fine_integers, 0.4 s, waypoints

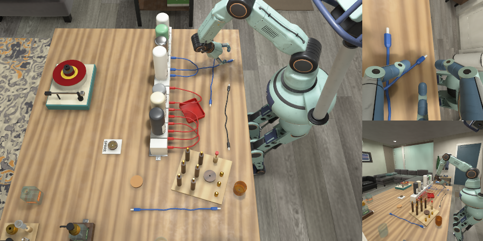R 289 -259 81, -57 -34 -75, -76 57 32, 52, tips 0 -34 147, 30 17 147, -29 17 147. Base. Camera 505 965 1469, 1 -50 -87, -100 -1 0
28924,-25892,8136,12036,-20925,182,5224,0,-3414,14668,2962,1710,14675,-2944,1706,14656,0,0,0

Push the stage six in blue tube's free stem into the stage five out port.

28604,-26023,7048,11033,-21536,-402,5204,0,-3470,14686,3011,1744,14691,-2998,1727,14648,2,2,1
